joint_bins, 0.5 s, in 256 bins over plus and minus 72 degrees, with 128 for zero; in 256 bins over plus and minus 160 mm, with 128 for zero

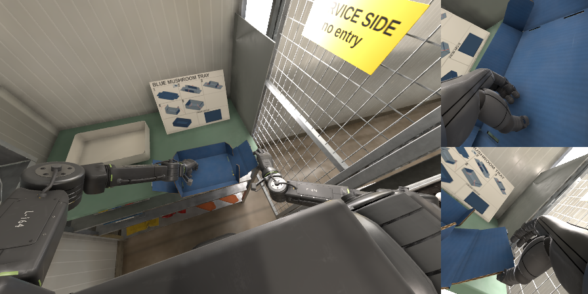R joints -7 60 -48 117 -52 -58 109, 415 -291 97, 57 -10 -81, 80 -13 58, 48, tips 12 8 104, 18 67 105, 3 69 105, -11 68 102, -23 71 92. L joints 69 21 -122 85 23 -27 72, 480 15 15, -1 0 -100, -74 67 1, 31, tips 13 -18 105, 18 -62 105, 3 -60 105, -11 -61 102, -23 -63 92. Torso joints 901. Base. Camera 119 -23 702, 56 -17 -81, -29 -96 0

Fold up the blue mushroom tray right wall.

146 108 121 136 152 116 92 133 129 130 128 128 128 128 128 128 128 128 128 128 128 128 128 128 128 128 128 128 128 128 101 128 128 128 128 129 128 128 127 128 128 128 128 128 128 128 129 128 128 128
